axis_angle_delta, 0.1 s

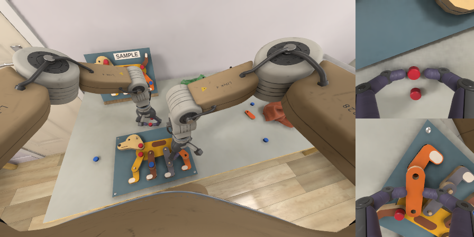R 290 -12 41, 0 0 -100, -75 66 0, 22, tips 0 -20 129, 0 19 130. L 459 153 -2, 0 0 -100, 7 100 0, 29, tips 0 23 130, 0 -23 130. Base. Head 0 53. Camera 98 1 553, 59 0 -80, 0 -100 0

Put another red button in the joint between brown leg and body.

right position: 0.1 -0.1 -0.2; gripper: 0.8; thumb: 0.0 0.9 -0.4; index: 0.0 -1.5 -0.7
left position: 0.0 0.0 -0.1; gripper: 1.5; thumb: 0.0 -0.7 -0.3; index: 0.0 1.2 -0.5
base: 0.0 0.0 0.0
head: 0.1 0.0
